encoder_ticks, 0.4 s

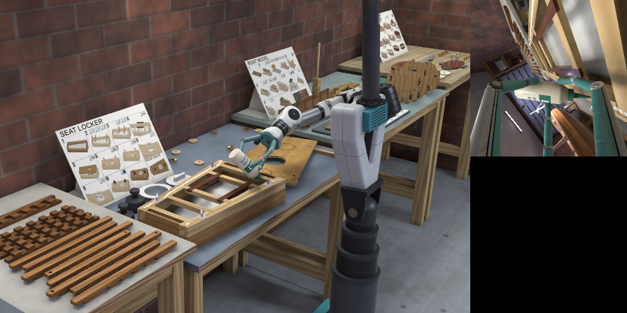R joints 72 51 -89 125 -68 21 8, 373 135 158, 0 94 -34, -83 -19 -52, 51, tips 0 -29 198, 24 14 198, -34 18 200. Torso joints 279. Base. Camera -725 1713 971, 54 -75 -37, -81 -59 1
2863,2633,1037,3470,1279,2283,2136,51,0,-29,198,24,14,198,-34,18,200,279,0,0,2048

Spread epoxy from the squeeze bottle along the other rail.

2919,2583,977,3465,1212,2234,2227,36,0,-25,197,14,14,196,-17,9,196,278,0,0,2048
